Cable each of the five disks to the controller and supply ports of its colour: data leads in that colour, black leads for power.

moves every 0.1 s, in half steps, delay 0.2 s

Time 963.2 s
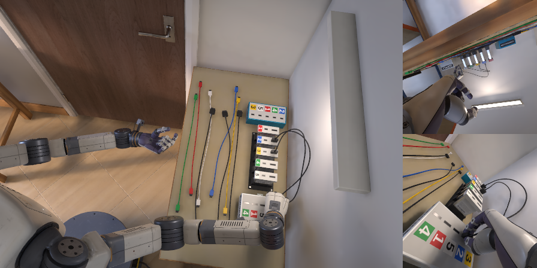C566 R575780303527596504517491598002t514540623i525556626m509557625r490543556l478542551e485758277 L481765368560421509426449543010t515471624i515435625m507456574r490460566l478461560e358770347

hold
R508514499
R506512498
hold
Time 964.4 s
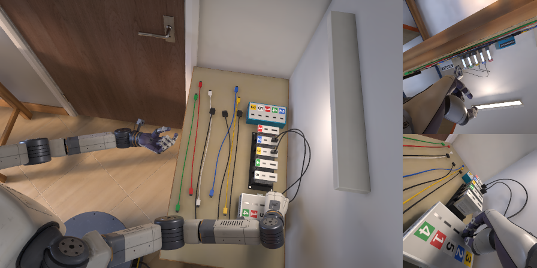C566 R575780303527596504517491598002t513540623i525556626m507558625r490543556l478542551e484758277 L481766368560421510426449543010t515471624i515435625m507456574r490460566l478461560e358770347

Rt502490501i500508499m504507500r500498506l501498507
Rt502488501i500508499m502507500r500499503
R502504499t501492501i500507500m501505500r500500502
Rt501493501m500501500r500500502
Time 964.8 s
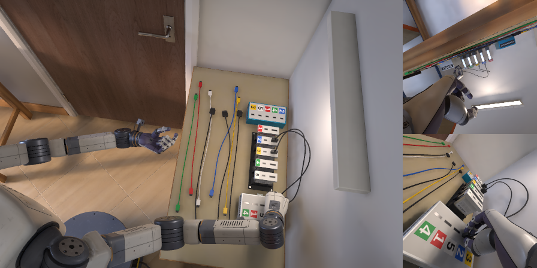C566 R576780303527596503517492598013t515534624i524561625m506563625r490541562l479540557e485758276 L482766368560421510426449543010t515471624i515435625m507456574r490460566l478461560e358770347

Rt501494501i500500501l500500501
R489500500r500500502
R475494501i500498500r500500502
R454486503t501497501
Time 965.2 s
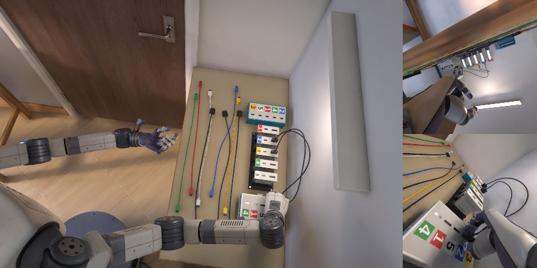C566 R575780303527596503517492598021t514529624i524566625m506565625r490541564l479539559e484758277 L481766368560421510426449543010t515471624i515435625m507456574r490460566l478461560e358770347

R438476505t501500501
R422468504t500503500e450530520
R411460502e447528523
R409458499e450526515
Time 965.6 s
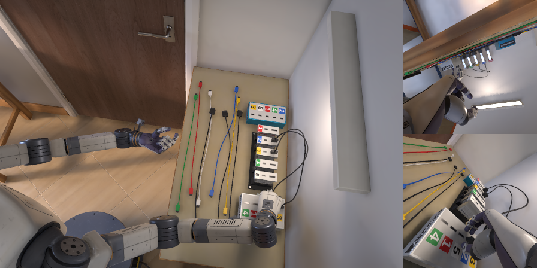C566 R566777304527596503517492598024t516526625i524564625m506565625r490541566l479539560e476764279 L482766368560421510426449543010t515471624i515435625m507456574r490460566l478461560e358770347

R418460498e461530489
R434466496e476526471
R449474496e487522462
R469482497e495512472
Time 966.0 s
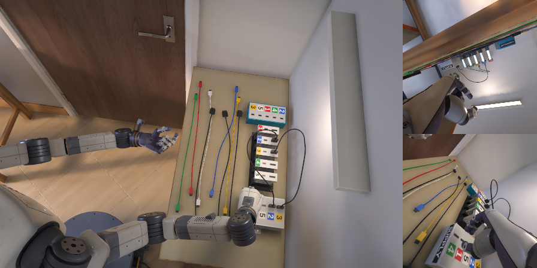C566 R548769304528596503517492598021t515528625i524564625m506565625r490541566l479539560e468770279 L481766368560421510426449543010t515471624i515435625m507456574r490460566l478461560e358770347

hold
hold
hold
hold
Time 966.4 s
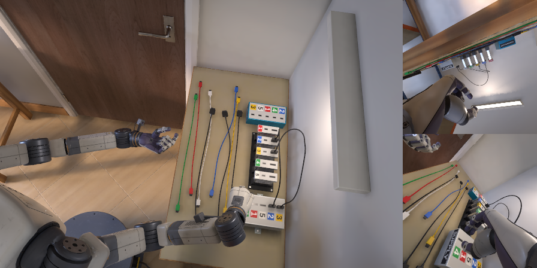C566 R543766303527596503517492598021t515528625i524564625m506565625r490541566l479539560e467771275 L481766368560421510426449543010t515471624i515435625m507456574r490460566l478461560e358770347

hold
hold
hold
Rt500498500i500504501m500498499
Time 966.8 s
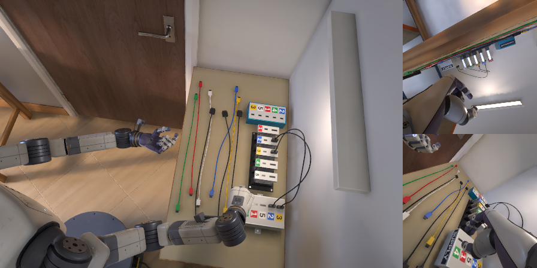C566 R543766303527596503517492598021t515528625i524564625m506565625r490541566l479539560e467771275 L481766368560421510426449543010t515471624i515435625m507456574r490460566l478461560e358770347

Rt499488502i498515503m499489491
Rt499474502i497529502m499479473
Rt500466499i494534498m499483463
Rt500471496i494525495m501493463
Ri494513496m501499477
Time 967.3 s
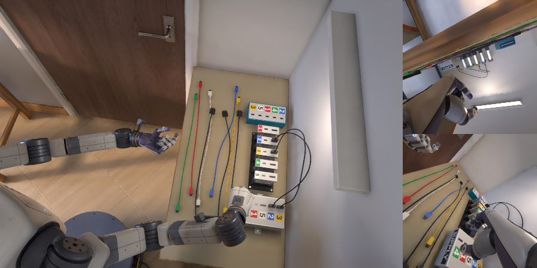C566 R543766303527596503517492598042t514510627i522587628m505547606r490541566l479539560e467771275 L481766368560421510426449543010t515471624i515435625m507456574r490460566l478461560e358770347

Rt500493498
Rm500499496
hold
R497504499498502501500t500512501i500493501
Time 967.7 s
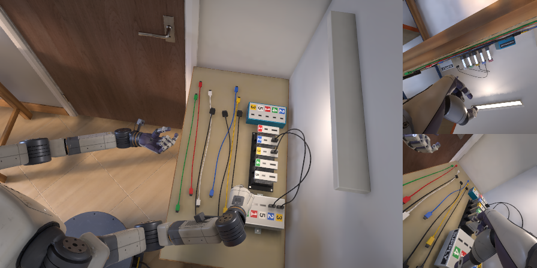C566 R543766303527596503517492598071t515488623i515605624m506544576r490541566l479539560e467771275 L481766368560421510426449543010t515471624i515435625m507456574r490460566l478461560e358770347

R492518497495512498500t500516500i500488501e481516479
R485534495490522495500t500515498i500488501e465530460
R476550492484534493500t500511493i500492499e450538444
R468556489483542494500t501512485i500490489e445536436
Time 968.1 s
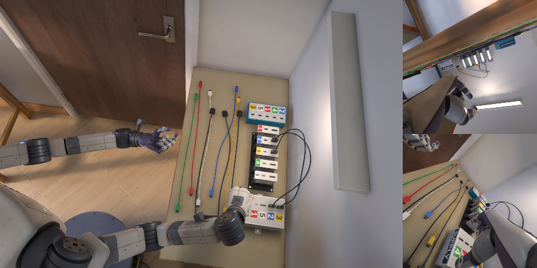C566 R542768303528596499522494597053t515501624i515595626m506544575r490541566l479539560e464774271 L482766368560421510426449543010t515471624i515435625m507456574r490460566l478461560e358770347

R460556485483552494500t501510486i500489484e444532427
R455550483485558495500t501510490i501490484e450524427
R450540481490562495500i502491491e461516434
R447528480494564496500t501507498i500500502m500500499e475508441
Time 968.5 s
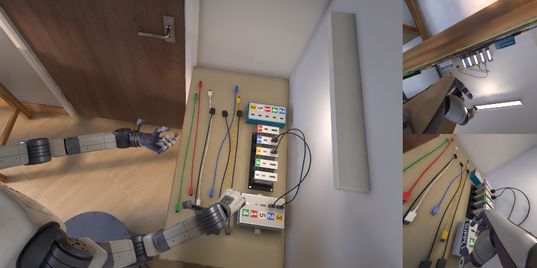C566 R535779300528594479551504586031t516515609i515580613m506544575r490541566l479539560e453781258 L481766368560421510426449543010t515471624i515435625m507456574r490460566l478461560e358770347

R446518478499564498500t501510497i501494499m500500497r500500498l500500498e487504449
R446508478504564499500t500502499i501495498m500500499r500500499l500500499e488502468
R446502476506564498500t500506498i502488493m500500498r500500498l500500498e489502483
R444498477507564497500t500495501i500501499m500500502r500500501l500500501e475506503
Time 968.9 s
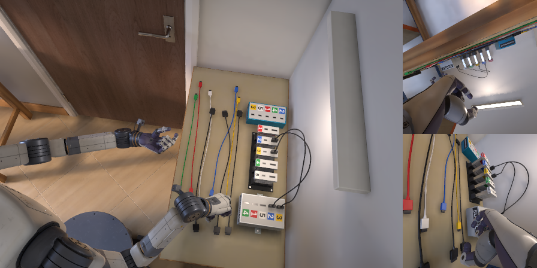C566 R524784295518592466583505556018t517525606i516574609m506544573r490541565l479539559e448782248 L481766368560421510426449543010t515471624i515435625m507456574r490460566l478461560e358770347

R445502474508562499500i499504501
R446508476508560499500r500500502
R451520478506552500500
R459530482504544499500
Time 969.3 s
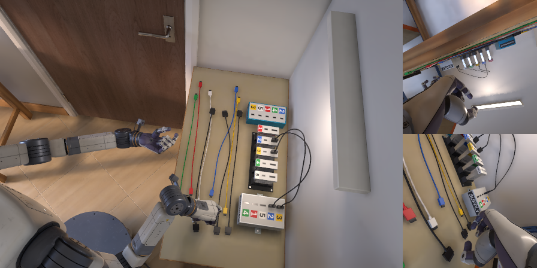C566 R512784290504594466599501515020t517522606i517572607m506544574r490540565l478539559e441784250 L481766368560421510426449543010t515471624i515435625m507456574r490460566l478461560e358770347

R473538487502530499500
R486538492502516499500
R495524498
hold
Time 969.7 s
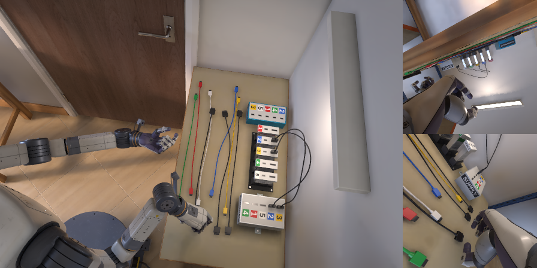C566 R505790287497595469599500488022t517521606i517573607m506544574r490540566l478539560e432785252 L481766368560421510426449543010t515471624i515435625m507456574r490460566l478461560e358770347

hold
hold
hold
R504506499501494502500
R506510498501490502500
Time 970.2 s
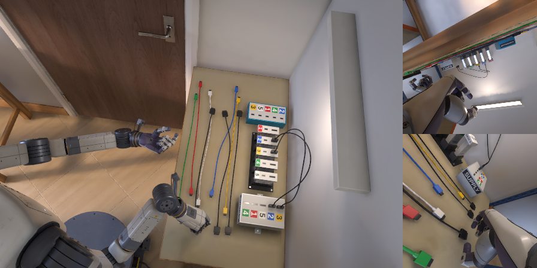C566 R504792287496595469599500487022t517521606i517573607m506544574r490540566l478539560e432785251 L481766368560421510426449543010t515471624i515435625m507456574r490460566l478461560e358770347

R507516497500484500500
R507522497500482500500
R507528497500482500500e500498461
R507528497500484500500e510496455
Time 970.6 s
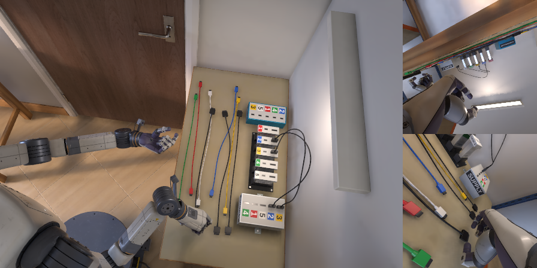C566 R506795286499595469600500497022t517521606i517573607m506544574r490540566l478539560e431785247 L481766368560421510426449543010t515471624i515435625m507456574r490460566l478461560e358770347

R506526498500490500500e516496457
R502522499e514494469
R500516500e513496478
R500510500e514496480
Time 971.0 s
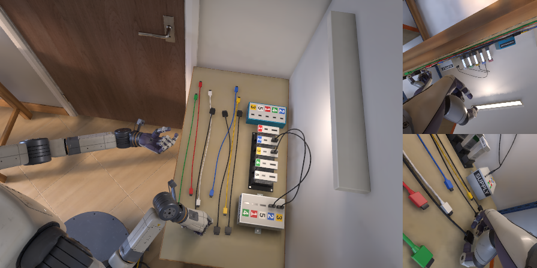C566 R507801286501595469600501504022t517521606i517573607m506544574r490540566l478539560e433784240 L482766368560421510426448543010t515471624i515435625m507456574r490460566l478461560e358770347

R500508500e514496482
R500510500i500500501e513496484
hold
Rt500505501i500496502
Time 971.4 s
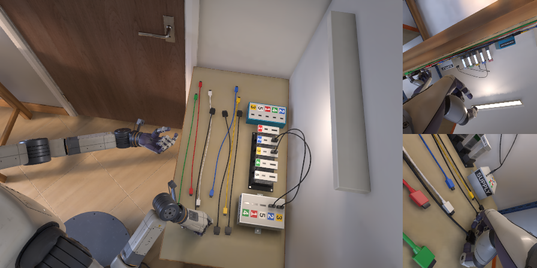C566 R507801286502595469600500504022t517521606i517573606m506544574r490540566l478539560e436783236 L481766368560421510426449543010t515471624i515435625m507456574r490460566l478461560e358769347

hold
R500508500499498503500i500496501
R498510501i501495501
hold
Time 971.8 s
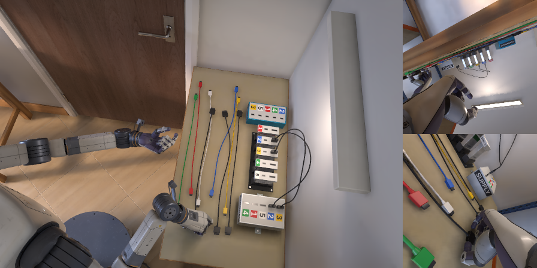C566 R507801286502595469600500504018t517525607i517571607m506544574r490540566l478539560e437783236 L481766368560421510426449543010t515471624i515435625m507456574r490460566l478461560e358770347

Rt501502500
Rt500497500i500495501
hold
hold
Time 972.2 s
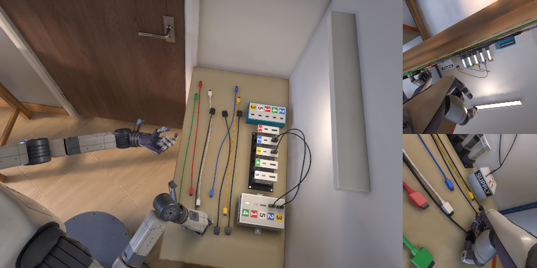C566 R508801286502595469600499505016t517526607i517570607m506544574r490540566l478539560e437783236 L481766368560421510426449543010t515471624i515435625m507456574r490460566l478461560e358770347

Rt500502499i500497499
Rt501510497i501491497m500500497r500500498l501500498
Rt502516494i503485494r500500497
Rt502516494i503485494m500500497l501501497
R497502499m500500497r500500497e506498493
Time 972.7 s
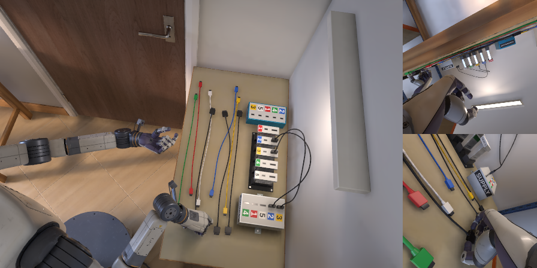C566 R507801286502595469600500505011t516528605i518565605m506544573r490540565l479539559e437783236 L481766368560421510426449543010t515471624i515435625m507456574r490460566l478461560e358770347

R498496501t502514495i502487495m500500497r500500497l501500498e513496490
R498492501i502486494m500500497r500500497l500500498e515496494
R498486501i502486494m500500497r500500497l500500498
R500480500t500508496i501490496m500500497r500500497l500500498
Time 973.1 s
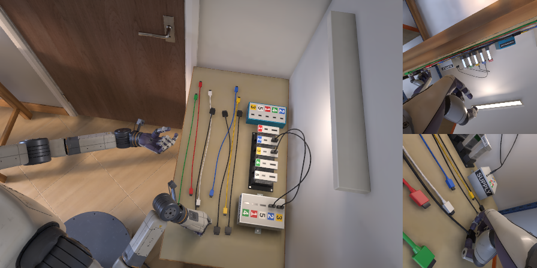C566 R507801286501595469600501505009t518530606i518565606m506544569r490540562l479540556e439782234 L481766368560421510426448543010t515471624i515435625m507456574r490460566l478461560e358770347

R500480500t500505498i501493498m500500497l500501498
R500488500t500505497m500500497r500501497l500501498
R500496500l500501498
Rt500506497m500501498
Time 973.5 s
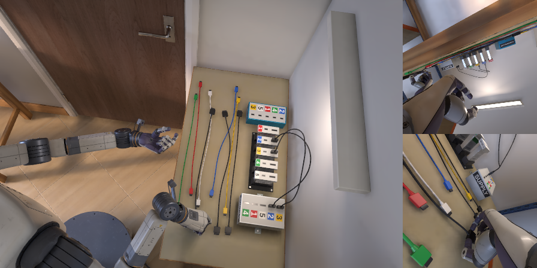C566 R507798286501595469600501505010t518529606i518564607m506544565r491540558l479540553e440782235 L481766368560421510426449543010t515471624i515435625m507456574r490460566l478461560e358770347

Rr499501499l500501499
hold
hold
R501484502 L503500492491502499500
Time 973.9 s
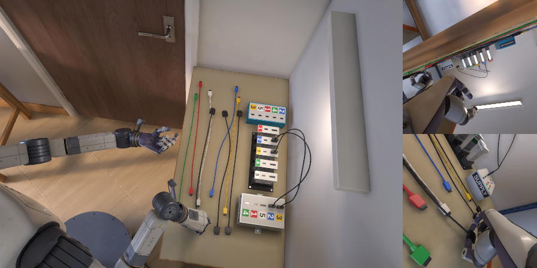C566 R507797286501595469600501505010t518530606i518565607m506545563r490542556l478541551e440782235 L481766368560421510426449543010t515471624i515435625m507456574r490460566l478461560e358770347

R501466508503500501500 L508500482482506498500
R501454523510498505500 L513500472471510498500e510502492
R501456542516496509500 L514500464464512497500e510498498
R502468559522494513500 L516498459458514497500e511496500
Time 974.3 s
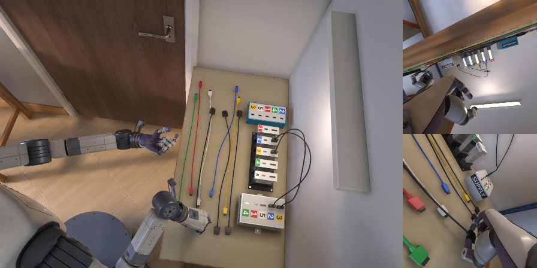C566 R507793287500595470600501505010t517530606i518565607m506545563r490542556l478542551e442782238 L482766366560421514427453549010t515471624i515435625m507456574r490460566l478461560e359770346

R503484569527492515500e526500546 L516500457455514496500e510498498
R503498574530492516500e528496532 L515502456454516497500e509498496
R503506574530492516500i501493496r500501499e520496529 L513504456452516499500e506500498
R501512575530494516500i501493497e518496523 L509502458453516501500e502498499
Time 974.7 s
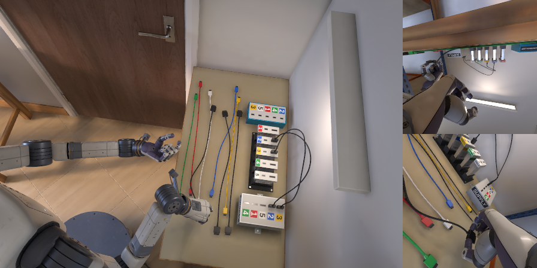C566 R507788300493599486599509510010t517530606i518565607m506545563r490542556l478542551e448782247 L485766358561427531431471567010t515471624i515435625m507456574r490460566l478461560e361770345

R501512575531496518500e514496525 L506504459454514503500e497500503
R499506574531498520500t500507497i501492496r500501500e513496527 L501506459455514505500e493500505
R495502571530500521500t500509496i501490495e515494527 L497508460453514505500e488504502
R494494567530502521500t501511495i502489494e518494523 L492508462454516507500e481510495
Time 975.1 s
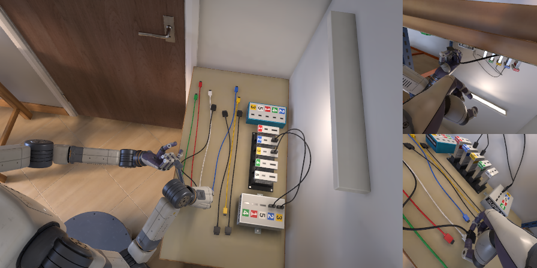C566 R507790316481598506597518517010t517530606i518565607m506545563r490543556l478542551e451782253 L487768350566441546439495579010t515471624i515435625m507456574r490460566l478461560e360769346

R492490563528504523500t500506497i501492496e519492521 L490510463455516511500e475514490
R489482560527508526500e518492523 L484514465456516513500e467516493
R486478557526510528500t500505498i501493497e517492521 L479516469456516515500e465514499
R482474554526512528500e513494523 L481518473457516517500e468510502
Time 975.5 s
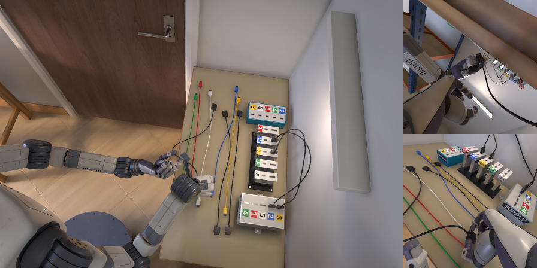C566 R506788330467591526594529520010t517530606i518565607m506545563r490543556l478542551e455780257 L486770343575462555448517583010t515471624i515435625m507456574r490460566l478461560e356772344

R483470550524514527500e514494518 L490516480460516518500
R481470544521514526500e506496521 L507516491462514517500
R482470537518512523500e505496519 L522514502467512515500
R485476527514510520500e503496514 L532510511478508509500
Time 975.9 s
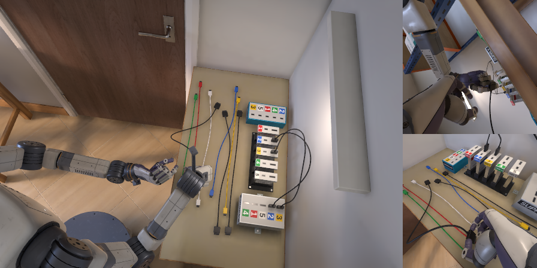C566 R502782341454577544588543518010t517529606i518564607m506545563r490543556l478542551e457779262 L483775338584488553454536581010t515471624i515435625m507456574r490460566l478461560e351773345

R490482519510508515500e507496506 L533506517489504504500
R495490510 L522502513
hold
hold
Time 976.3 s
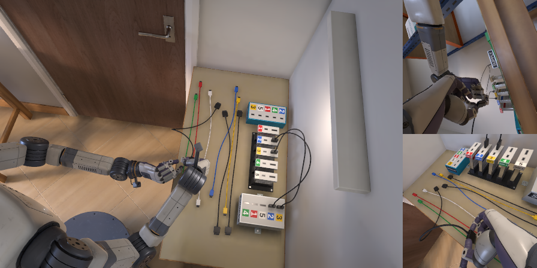C566 R499777347448566554583552517010t517529606i518564607m506545563r490543556l478542551e458778264 L489777340587500550455544578010t515471624i515435625m507456574r490460566l478461560e357769348

L500498500
hold
hold
hold
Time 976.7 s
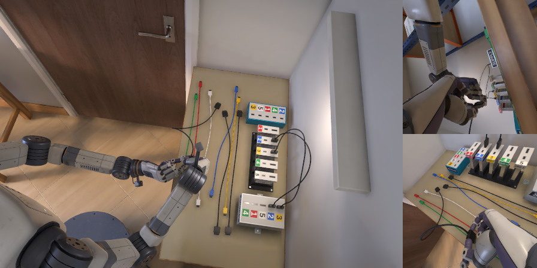C566 R499777347448566554583553517010t517529606i518565607m506545563r490543556l478542551e458778264 L490777341587500550455544578010t515471624i515435625m507456574r490460566l478461560e357769348

hold
L508500503497500499500t500498500i500503499
L516500509495498498500t500490498i501511497m500500498r500500498l501500498
L524500512493498498500t500496499i500504499m499500500r500500499l501500500
L527498513t501488497i502511497m500500498r500500498l500500498e529484504
L522498513497500499500t500499500i500499500m500500501r500500501l500500501e528480511
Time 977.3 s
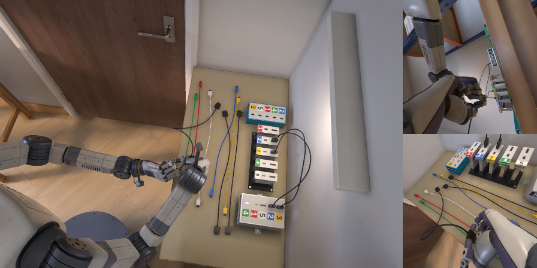C566 R499777347448566554583552517010t517529606i518565607m506545563r490543556l478542551e458778264 L492777342586501550455546576002t515466623i516441624m507456573r490460565l479461559e360768348

L516498509t501492498i501507498m500500498r500500498l500500498e521484511
Rt499506498i501492496 L509500507t499508502i498493503m500500501r500500501l500500501e511490506
Rt499508497i502490495 L504498505500498500500t499509502i498492503m500500501e505496502
Rt499510496i502489494 Lt499510502i498491502
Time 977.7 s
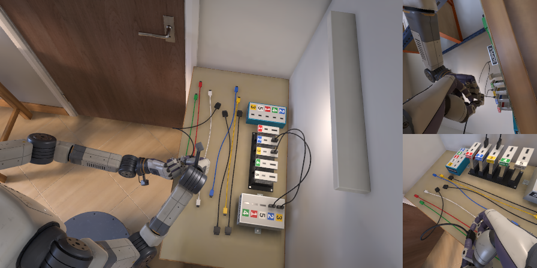C566 R499777348448566554584552517010t517530606i518565607m506545563r490543556l478542551e458778264 L496777343586501550455548576000t516462623i517444623m506456573r490460564l479461558e364765349

Rt500505498i502493497 Lt500503501i500497501
Lt500499500i500501500
Ri501493496 Lt500493500i501507500
Lt500493500i501508500
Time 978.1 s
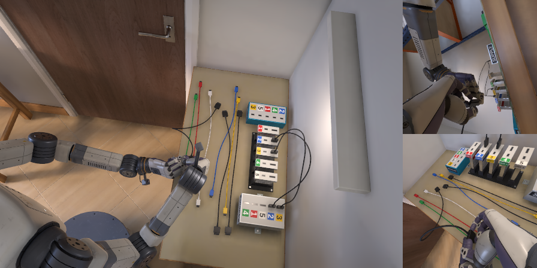C566 R499777347448566554583552517010t516530606i518565607m506545563r490543556l478542551e458778264 L496777344586501551455548575010t515471625i515436626m506456574r490460566l479461559e365765349

Li501507500
Lt500495500
L500502500t500495500i500502499
Lt500494498i501510497
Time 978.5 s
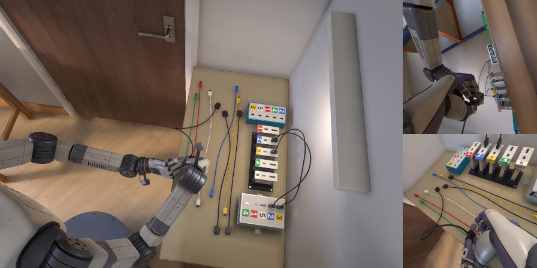C566 R499777347448566554583552517010t516529606i518564607m506545563r490543556l478542551e458778264 L496777344586501551455548575000t515464625i516442627m506456574r490460566l479461559e365765349

Lt502485493i504520492m500500497r500500498l500500498
Lt503476489i505529487r500500497l501500497
Lt503474488i504529486m500500497
Rt502507497i502491496 Lm500500497r500500497l501499497
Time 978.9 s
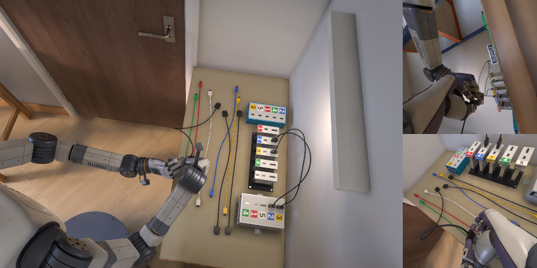C566 R499777347448566554583553517010t515529606i518565607m506545563r490543556l478542551e458778264 L496777344586501551455548575000t515463624i520445626m506456572r490460564l479461558e365765349

Rt501505498i501493497 Lt504474488m500500497r500500497
Lm500500497l500500498
Lt505474488m500500497r500500497l500500498
hold
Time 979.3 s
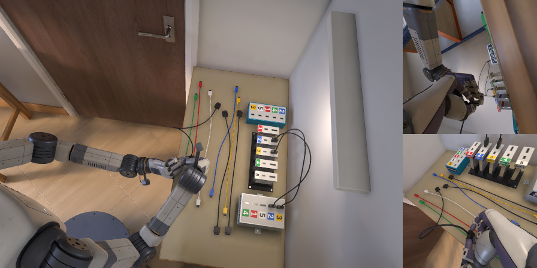C566 R499777347448566554583553517010t516529606i518564607m506545563r490543556l478542551e458778264 L496777344586501551455548575000t514462624i517445626m506456568r490460561l479460555e365765349

Lm500500497r500499497l500499498
hold
hold
Rt501503499i501496498 Lt506476489i505526487m500499498r499499499l500499499
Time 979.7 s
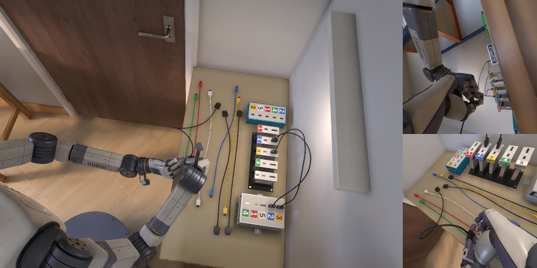C566 R499777347448566554583553517010t516529606i518564607m506545563r490543556l478542551e458778264 L496777344586501551455548575000t514462624i517445626m506456565r491459557l479459552e365765349

Rt500501500i500499500 Lt505476490i504525488
Rt500498500i500502500 Lt505477491r499499499l500499499
Rt499495501i499505500 Li504524489r500499499
Rt499492501i499507500m500499503r500499502l500499501 Lt505478491
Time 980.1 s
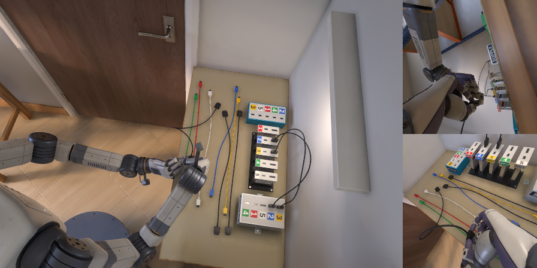C566 R499777347448566554583552517011t516529607i518565607m506545563r490543556l478542551e458778264 L496777344586501551455548575000t515463624i517445626m506455563r490458557l478458551e365765349

Rt500493500i499506500m500500506r500497503l500499503 Li503523489r500499499
Rt501496499m500500506r500499505l500499503
Rt501497499i500501500m500500506r500499503l501498506
R504494494m500499505r500500502
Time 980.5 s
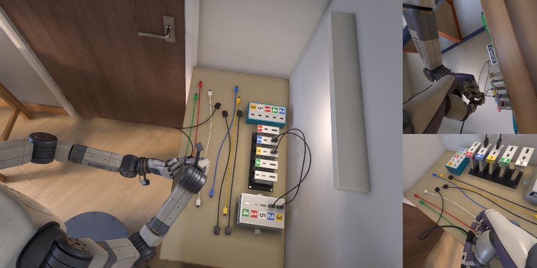C566 R499777347448566554583553517022t516522607i517572607m506544568r490541559l478541553e458778264 L496777344586501551455548575000t515463624i517445626m506455563r490457556l478458551e365765349

R512484482501500497500m500499504r500499505l500500503
R517474466503500492500t500499500l500500502
R516472447506498487500r500500504
R505478436510496477500t500501500m500500501r500500502 L503492497496502500500
